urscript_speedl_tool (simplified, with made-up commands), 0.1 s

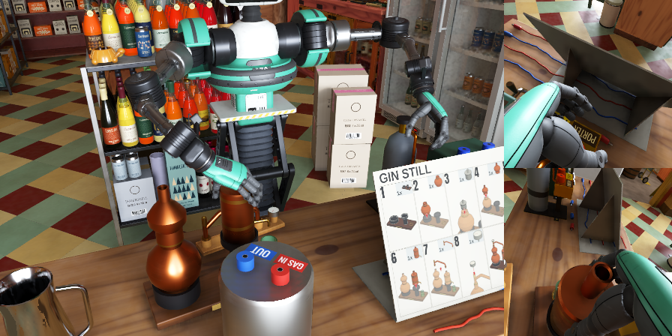R -58 540 902, 3 95 31, 100 -1 -8, 89, tips 15 -3 125, 20 103 125, 4 98 126, -13 97 121, -28 98 106. L 461 495 1101, -51 74 -44, -83 -29 48, 60, tips 15 -9 124, 21 -84 126, 4 -84 126, -12 -84 122, -28 -86 109. Base. Camera 811, -1 46 89, 100 3 0

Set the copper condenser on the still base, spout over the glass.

right: speedl(in_tool([0.000, 0.002, -0.004, 0.00, 0.00, 0.00]), a=5)
right: rq_move(22)
right: set_thumb([0.000, 0.000, 0.000])
right: set_index([0.000, 0.000, 0.000])
right: set_middle([0.000, 0.000, 0.000])
right: set_ring([-0.001, 0.011, 0.001])
right: set_little([0.000, 0.000, 0.000])
left: speedl(in_tool([0.000, 0.000, 0.000, 0.00, 0.00, 0.00]), a=5)
left: rq_move(96)
left: set_thumb([0.000, 0.000, 0.000])
left: set_index([0.000, 0.000, 0.000])
left: set_middle([0.000, 0.000, 0.000])
left: set_ring([0.000, 0.000, 0.000])
left: set_little([0.000, 0.000, 0.000])
set_base([0.000, 0.000, 0.00])
